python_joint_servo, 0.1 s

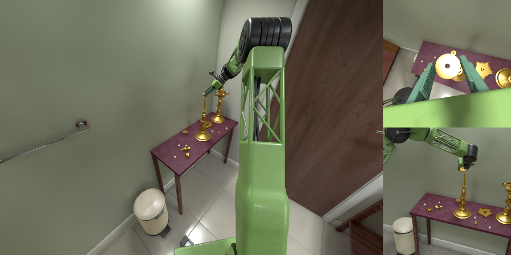R joints 14 36 82 -132 -66 75, 963 -65 1126, 24 63 -74, 93 -36 0, 55. Torso joints 566. Base. Head -9 35. Camera 27 182 1504, 81 -12 -58, -15 -99 0
arm.servo_j([0.252, 0.630, 1.425, -2.312, -1.148, 1.309])
arm.gripper.move(0.055)
torso.move(0.566)
base.move(0.000, 0.000, 0.000)
head.move(-0.150, 0.619)

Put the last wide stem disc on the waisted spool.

arm.servo_j([0.243, 0.653, 1.374, -2.334, -1.149, 1.342])
arm.gripper.move(0.046)
head.move(-0.148, 0.620)
